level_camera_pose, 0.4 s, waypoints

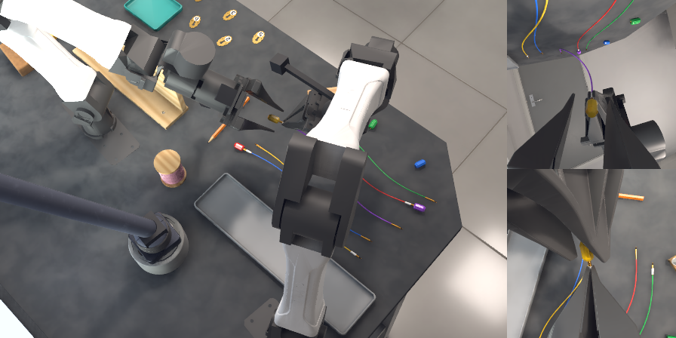R -28 947 569, -51 85 15, 29 1 96, 2. L -55 945 577, 86 42 -28, 46 -42 78, 36. Camera 1073, -8 89 45, 100 9 0
R493737392449585515529501596002 L486736394586542472546458578036

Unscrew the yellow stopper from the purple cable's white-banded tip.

R493737392449585515529501596000 L486736395586543473546411506036
